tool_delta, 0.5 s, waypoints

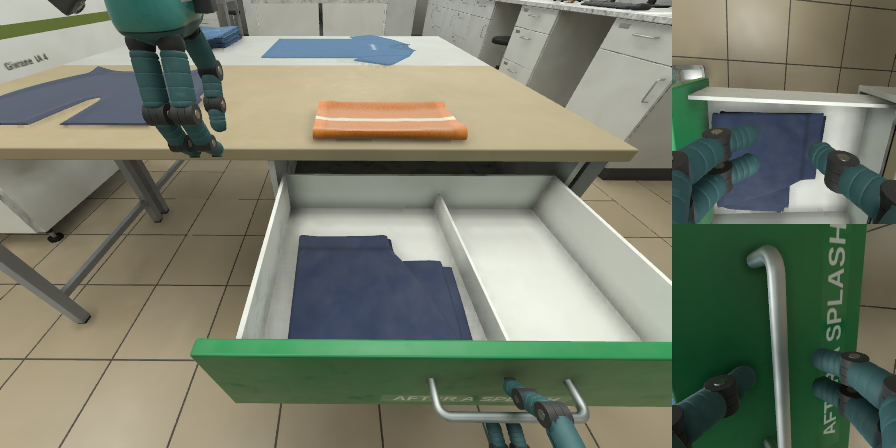R 193 349 69, 1 46 89, 1 89 -46, 40, tips 0 -29 145, 12 28 147, -12 28 147. L -137 120 278, 1 100 9, -1 -9 100, 34, tips 0 26 145, 12 -26 146, -12 -25 146. Base. Head 0 43. Camera 438, 0 68 73, 100 0 0

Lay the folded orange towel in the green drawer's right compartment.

R501500491497500500506t500497500i500503500m500503500 L500500500500500500501t500501500i500500500m500500500 B500500500
